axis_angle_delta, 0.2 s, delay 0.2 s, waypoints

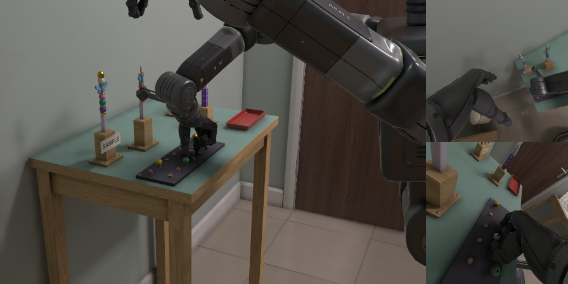R 517 -157 -1, 0 0 -100, -21 -98 0, 14, tips 17 26 107, 18 67 108, 6 44 74, -10 40 66, -21 39 59. L 502 55 377, 0 0 -100, -100 0 0, 96, tips 15 12 123, 21 -106 124, 4 -106 125, -13 -107 122, -28 -104 102. Camera 155 1012 507, 24 -90 -36, -96 -26 1

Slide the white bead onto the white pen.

right position: 0.0 0.0 -0.4; rotation: -0.11 -0.99 0.06 0.4; gripper: 1.4; thumb: -0.1 -0.1 0.0; index: 0.0 0.1 0.0; middle: 0.0 0.0 0.0; ring: 0.0 0.0 0.0; little: 0.0 0.0 0.0
left position: 0.0 0.0 0.0; rotation: 0.10 -0.96 -0.28 0.1
